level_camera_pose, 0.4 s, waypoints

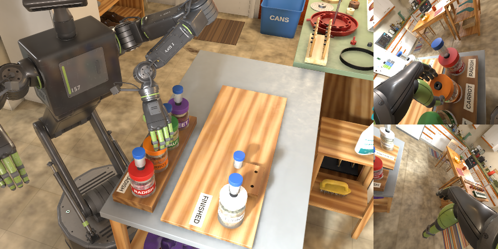R -447 709 611, 0 100 0, 66 0 -76, 96, tips 15 -12 123, 21 106 124, 4 106 125, -13 107 122, -28 104 102. L -109 841 838, 2 100 -3, -35 4 93, 56, tips 14 -11 124, 21 -82 125, 4 -82 125, -12 -83 122, -28 -84 109. Base. Camera 991, 0 68 74, 100 0 0
R388677403500600500566500424096t500500500i500500500m500500500r500500500l500500500 L473710460502600497465504593056t500500500i500500500m500500500r500500500l500500500 B500500500

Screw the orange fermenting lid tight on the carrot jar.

R388677403500600500565500424096 L473714460500600499516501599056t501500500i500499500m500499501
